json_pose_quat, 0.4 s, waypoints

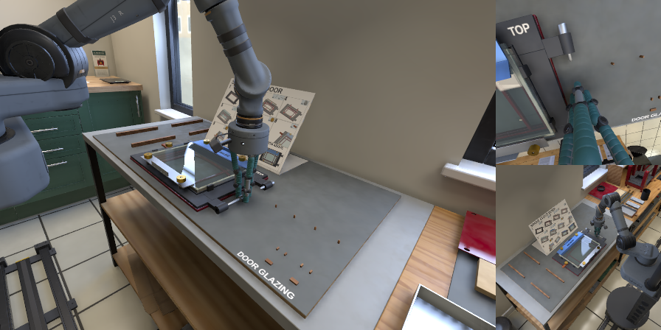R 541 -142 27, 1 0 -100, 49 -87 0, 18. Base. Camera 123 -526 385, 67 61 -43, 69 -72 7
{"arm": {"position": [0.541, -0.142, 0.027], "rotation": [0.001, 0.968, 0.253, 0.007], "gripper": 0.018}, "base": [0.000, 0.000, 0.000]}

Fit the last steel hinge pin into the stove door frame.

{"arm": {"position": [0.531, -0.142, 0.028], "rotation": [0.000, 0.968, 0.252, 0.006], "gripper": 0.000}}
